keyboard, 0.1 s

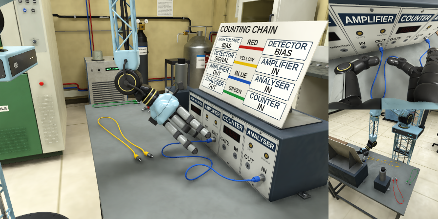R 106 334 720, 79 61 -7, 2 -14 -99, 18, tips 0 -22 158, 30 118 163, 0 19 160, -30 115 164. Camera 418, 0 33 94, 100 0 0

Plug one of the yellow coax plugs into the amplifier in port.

> a10 r2 e4
